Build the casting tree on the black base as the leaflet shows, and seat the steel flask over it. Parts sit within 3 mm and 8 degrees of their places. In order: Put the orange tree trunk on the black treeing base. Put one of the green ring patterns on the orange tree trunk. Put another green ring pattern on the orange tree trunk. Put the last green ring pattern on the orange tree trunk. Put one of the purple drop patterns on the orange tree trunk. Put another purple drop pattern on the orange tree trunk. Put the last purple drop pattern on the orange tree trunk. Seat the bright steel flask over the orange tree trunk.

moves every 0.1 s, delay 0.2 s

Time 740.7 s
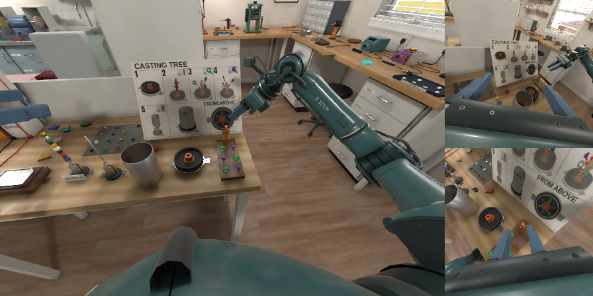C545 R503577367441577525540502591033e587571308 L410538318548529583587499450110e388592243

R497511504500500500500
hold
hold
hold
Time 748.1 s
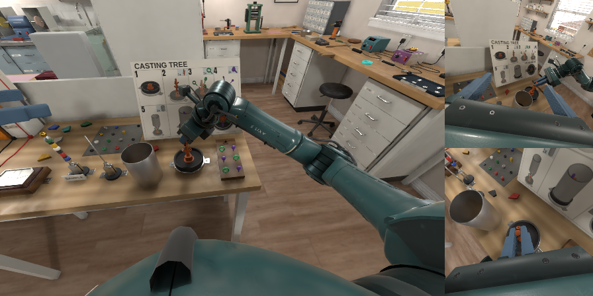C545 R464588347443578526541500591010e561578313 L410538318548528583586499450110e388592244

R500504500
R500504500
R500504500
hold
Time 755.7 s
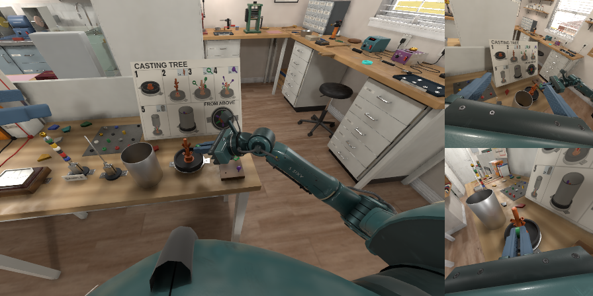C545 R475594344414543528531500595007e583597290 L410538318548528583586499450110e388592243

R510499504494486474500
R511498505495486472500
R512498505496487472500
R512498505498488474500
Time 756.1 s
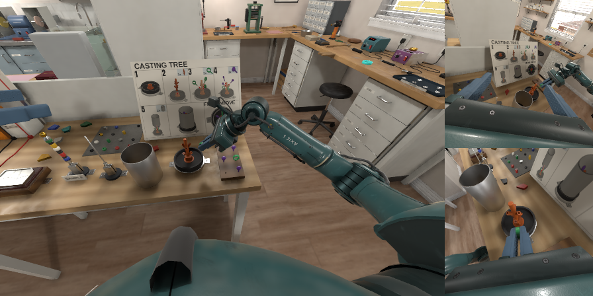C545 R479594345432572509513500599007e578584304 L410538318548528583586499450110e388592243

R511499506499489477500
R510499505500491482500
R510499504500493485500
R510500503500495490500
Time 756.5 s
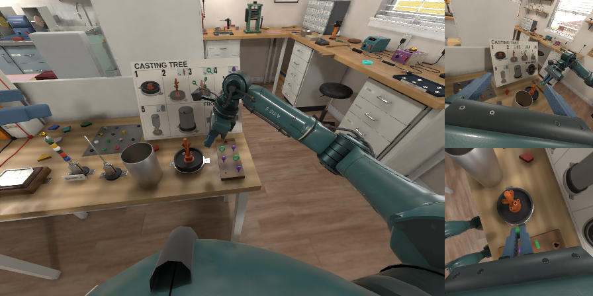C545 R483593348462592498495500600007e568571315 L410538318548528583587499450110e388592243

R509501502501497494500
R505502501
hold
hold
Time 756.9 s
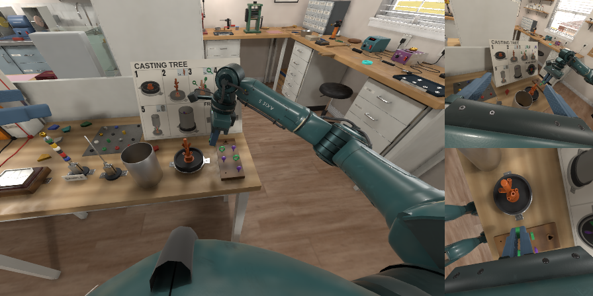C545 R487594349474597497489500599007e565566318 L410538318548528583586499450110e388592243

R500500500
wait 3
R498500499499501503500
R495500497499503507500
R492500495500506512500
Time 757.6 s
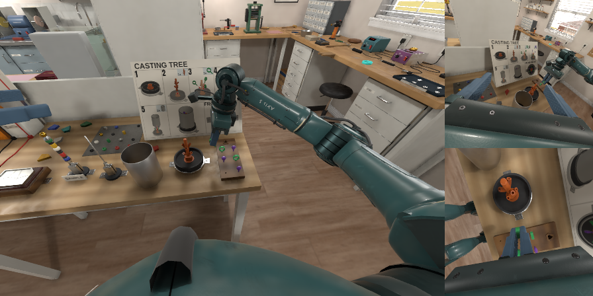C545 R487594349474596497489500599007e565566318 L410538318548528583586499450110e388592243

R491500495500508516500
R489500494500510520500e518525484
R487499494501512524500e521531478
R486499494503513528500
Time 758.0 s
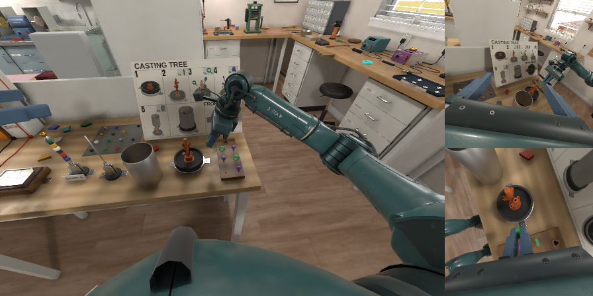C545 R484593347455590500499500600007e569571315 L410538318548528583586499450110e388592243

R487499495504514530500
R488499495505514530500
R489499496506513527500
R491500496507511522500
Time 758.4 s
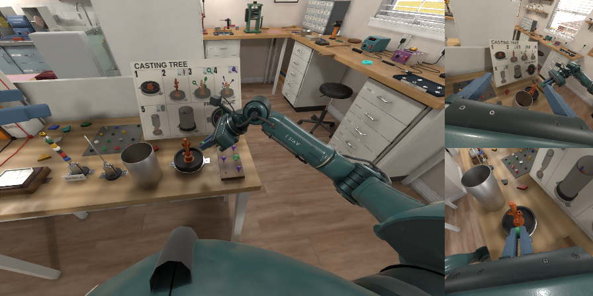C545 R478593345424564514519500598007e579584304 L410538318549528583586499450110e388592243

R492501497507509519500
R493502499505507515500
R495503501504505510500
R495505502502503505500
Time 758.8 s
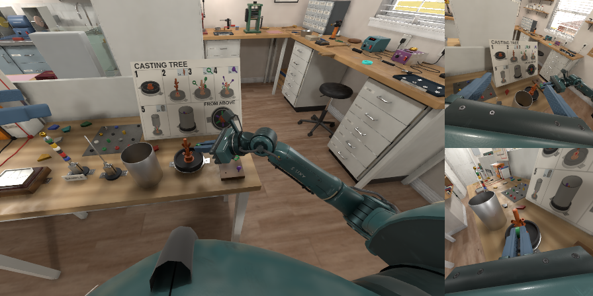C545 R475592343412535531534500594007e584597289 L410538318549528583586499450110e388592243

R495506502
R496505501
hold
hold
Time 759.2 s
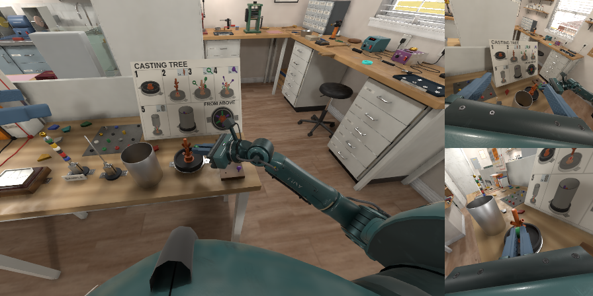C545 R473594344411529536537501593007e582601285 L410538318548528583586499450110e388592243

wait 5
R498501501
R497502501
R498502501
R499502501
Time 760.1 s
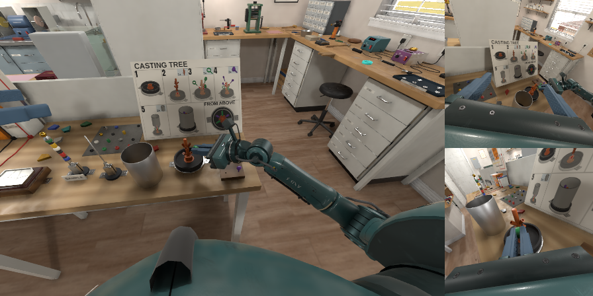C545 R472595344411529535537501593007e582601285 L410538318548528583586499450110e388592243

R498503501
R498503501
R498503501
R498503500
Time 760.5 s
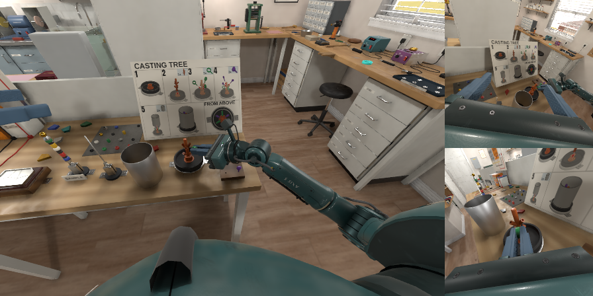C545 R472595344411529535537501593007e581601285 L410538318548528583586499450110e388592243

R497503500
R497504501
R498503501
R499502501
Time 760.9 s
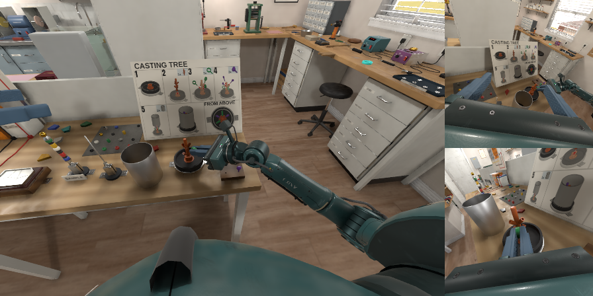C545 R471597345411529535537501593007e580602285 L410538318548528583586499450110e388592243

hold
R499501500500500500500
hold
hold
R499501500500500500510
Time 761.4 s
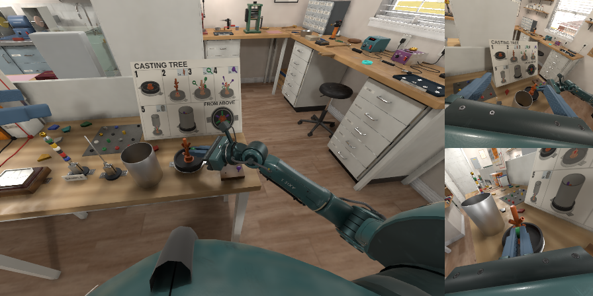C545 R470597345411528536537500593007e579602285 L410538318548528583586499450110e388592243

hold
hold
hold
R503497500
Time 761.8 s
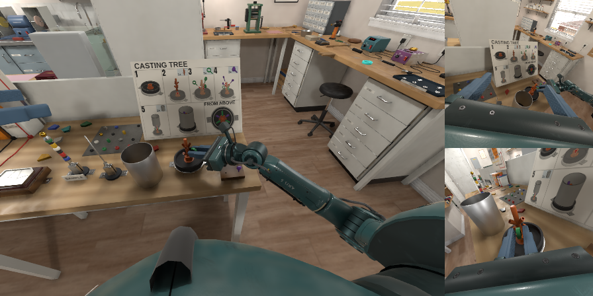C545 R470598345411528536537500593017e579602285 L410538318548528583586499450110e388592243

R506492499
R510488497500499499500
R514487496499497496500
R520489498497494493500
R525493500496491489500
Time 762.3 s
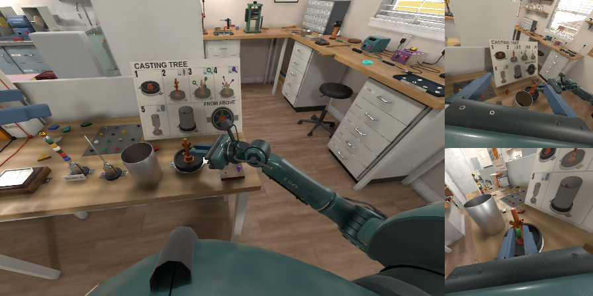C545 R472595344411529535537500593017e581601285 L410538318548528583586499450110e388592243

R531497501496488485503
R535499501495486481500
R538501501496484479500
R539503502497483479500
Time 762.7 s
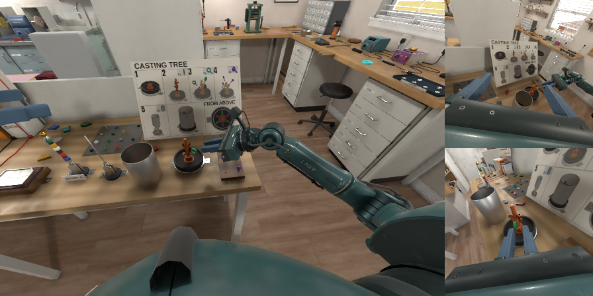C545 R483592344413544522525499597020e590591291 L410538318548528583586499450110e388592243

R538505503498484480500
R534506503499486482500
R528509503500489485503
R523512503500492489500
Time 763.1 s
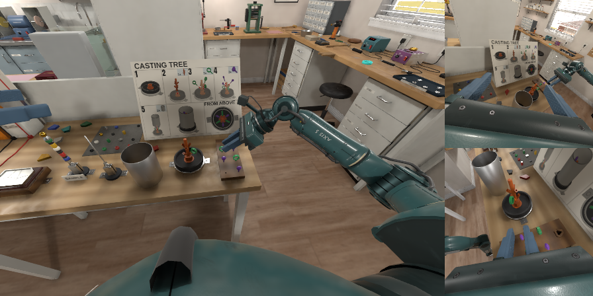C545 R499593345428569502501499600020e594578299 L410538318548528583586499450110e388592243

R515514502500494492500
R506515501
R499512500501499498500
hold
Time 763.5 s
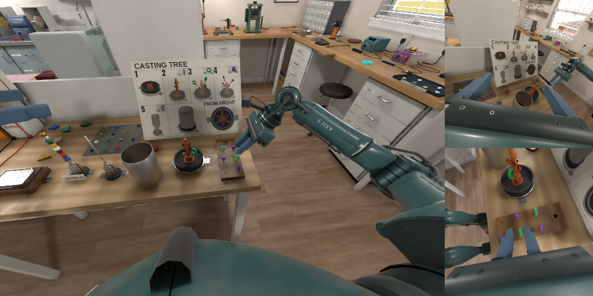C545 R509598346442581493488499599023e595574301 L410538318548528583586499450110e388592243

R499501500
hold
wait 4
R499505500500500500497
R498511500500499500496
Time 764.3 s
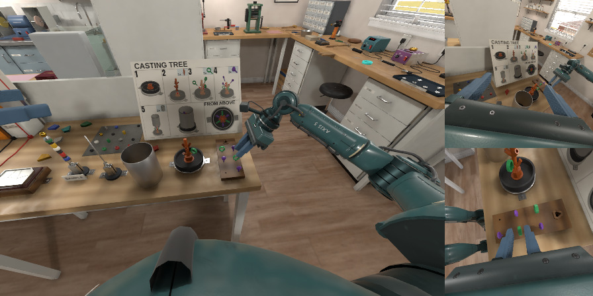C545 R508601346443582493487499599023e594575301 L410538318548528583586499450110e388592243

R498514500
R498513500
R497512499
R497511499500499500500
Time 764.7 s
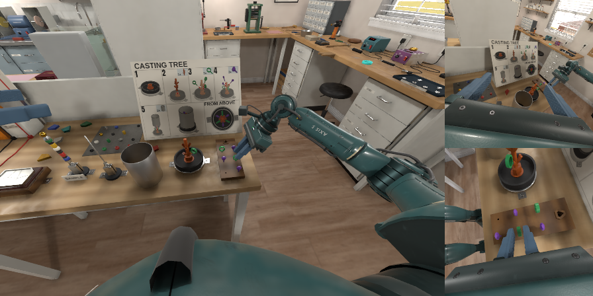C545 R508605346443582493486499599019e594577301 L410538318548528583586499450110e388592243

hold
hold
hold
R500500500500500500481
